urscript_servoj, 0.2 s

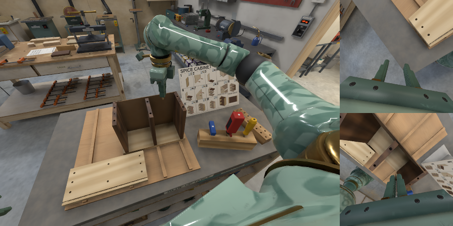R joints 87 41 -71 93 136 -134 54, 490 -230 1164, -1 0 -100, 72 -70 -1, 6. L joints 27 70 -38 121 77 -86 3, 428 359 1011, 39 0 -92, -84 -41 -36, 40. Torso joints 438. Base. Head -30 45. Camera 106 -41 1478, 61 -35 -71, -50 -87 0
servoj([1.5141, 0.7180, -1.2392, 1.6251, 2.3702, -2.3348, 0.9502]) # right
rq_move(241) # right
servoj([0.4798, 1.2208, -0.6589, 2.1097, 1.3477, -1.5001, 0.0584]) # left
rq_move(162) # left
set_torso([0.438])
set_base([0.000, 0.000, 0.0000])
set_head([-0.5247, 0.7857])

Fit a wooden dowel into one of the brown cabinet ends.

servoj([1.5050, 0.5561, -1.2329, 1.5032, 2.3106, -2.3266, 0.9732]) # right
rq_move(255) # right
servoj([0.4779, 1.2211, -0.6587, 2.1088, 1.3464, -1.4963, 0.0562]) # left
set_base([0.000, 0.000, 0.0002])
set_head([-0.5219, 0.7853])
